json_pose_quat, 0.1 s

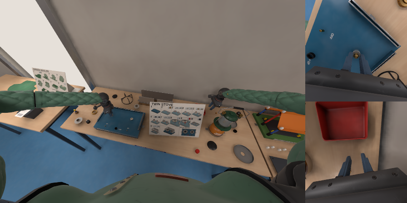R 729 -632 42, 2 14 -99, 99 -10 0, 30. L 693 337 80, -1 0 -100, 99 13 0, 21. Base. Head -4 49. Camera 142 -8 858, 65 -4 -76, -7 -100 0
{"right": {"position": [0.729, -0.632, 0.042], "rotation": [0.047, -0.741, -0.668, -0.053], "gripper": 0.030}, "left": {"position": [0.693, 0.337, 0.080], "rotation": [0.003, -0.660, -0.751, 0.001], "gripper": 0.021}, "base": [0.000, 0.000, 0.000], "head": [-0.068, 0.848]}

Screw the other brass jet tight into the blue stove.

{"right": {"position": [0.729, -0.632, 0.041]}, "left": {"position": [0.692, 0.338, 0.079], "rotation": [0.003, -0.443, -0.897, 0.001]}}
